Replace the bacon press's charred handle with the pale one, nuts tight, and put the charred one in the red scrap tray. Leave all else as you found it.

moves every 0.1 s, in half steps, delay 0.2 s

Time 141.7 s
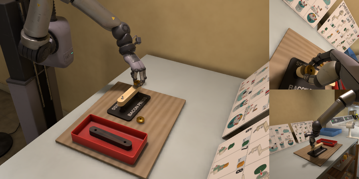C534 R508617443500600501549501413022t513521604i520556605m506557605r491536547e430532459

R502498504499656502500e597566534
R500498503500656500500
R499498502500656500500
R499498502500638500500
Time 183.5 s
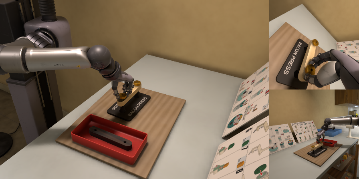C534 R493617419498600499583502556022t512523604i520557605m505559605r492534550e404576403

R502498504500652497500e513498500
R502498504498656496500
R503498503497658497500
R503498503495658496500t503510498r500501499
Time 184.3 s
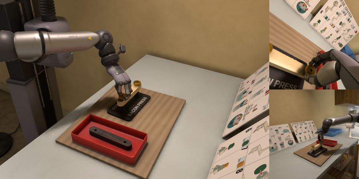C534 R494617419499600502554502416022t512522604i520556605m505558605r492536547e409567407

R502498501496658502500e616448586
R500500503496656502500e607450599
R500498503497656500500e600452611
R499498502496656499500e593464613
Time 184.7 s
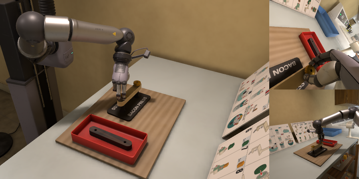C534 R494617419499600501473501404022t513522605i520556605m505557605r492536547e428557418

R497498500496654499500e585482604
R500496500497620497500e564496576
hold
Rt500513497i499495499m500494498
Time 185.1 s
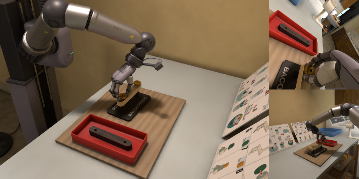C534 R493617419499600500411499454022t513521605i520555605m505556605r492536547e443551434

hold
R500498503500504500500
hold
hold
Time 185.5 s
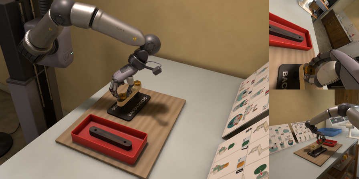C534 R494617418500600500403500474022t512522604i520556605m505557606r492536547e447551439

R499498502500496500500t502510498
R500498503500486500500t501504499i500498499m500497499e498490512
R499498504500450500500t500499500i500501500m500501500
R501498506500410500500t500498500i500502500m500502500
R501498506500378500500t500497500i500503500m500503500e445452509
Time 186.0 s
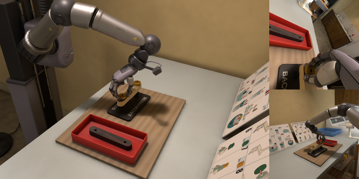C534 R494617418500600500404500473023t512521605i520556605m505557606r492536547e447550440

R501498506500362500500t500496500i500504500m500504500
R499498504500356500500t500496500i500504500m500504500r500499503e414454481
R499498504500354500500i500503500r500498505
R499498507500352500500r500498506e395474452
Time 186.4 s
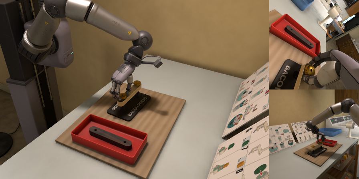C534 R494617419500600500430500428029t512518605i520560605m505561606r492536547e441544442

R499498507500354500500r500499505
R498498506498354499500e381508425
R498498506498356499500r500500502
R498498506498362499500e385548410
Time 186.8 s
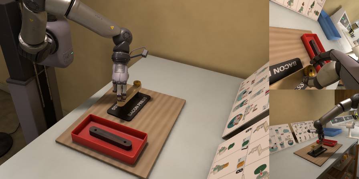C534 R494617419500600501500501400035t512516605i520562605m505563606r492534553e426539436

R498498506498372499500e394590389
R499500504500376500500e401640371
R500500503500372500500e418682370
R499500502500364500500e440700391
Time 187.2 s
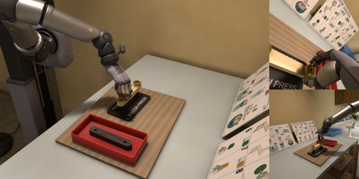C534 R493617419500600501567501426035t512516605i520563605m505563606r492534555e408545423

R498500499498358499500e469680422
R495500496498354499500e494630454
R495500493500354497500
R497498495500352497500
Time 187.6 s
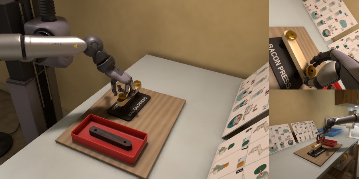C534 R493617420498600501599502486035t512516605i520563605m505563606r492534555e398572405

R500496497501352496500
R503496500503352497500
R506496502503352497500
R505496504504352498500m500499499
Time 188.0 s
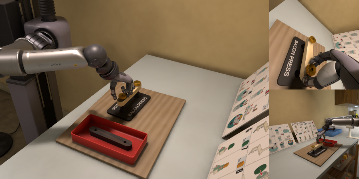C534 R492618418498600499581502559035t512516605i520563605m505564606r492534555e402578402

R505496507504352498500
R502496507504370498500
R502498507504412498500
hold
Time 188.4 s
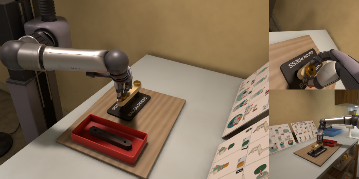C534 R493617418499600499517501599035t512516605i520563605m505563605r492534555e420573406

R497498503500482500500
hold
hold
hold
